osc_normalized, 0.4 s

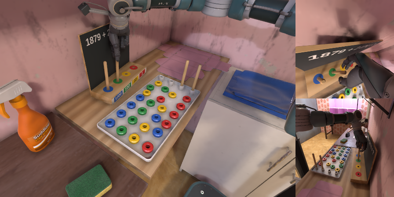R 651 49 157, -14 9 -99, 81 -57 -16, 31, tips 15 23 125, 24 70 126, 6 70 125, -10 40 66, -22 39 60. Camera 170 425 457, 48 -59 -65, -74 -67 6

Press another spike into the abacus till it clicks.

[0.014, 0.001, -0.244, 0.000, 0.000, 0.000, 0.35, 0.000, 0.000, 0.000, 0.000, 0.000, 0.000, 0.000, 0.000, 0.000, 0.000, 0.000, 0.000, 0.000, 0.000, 0.000]
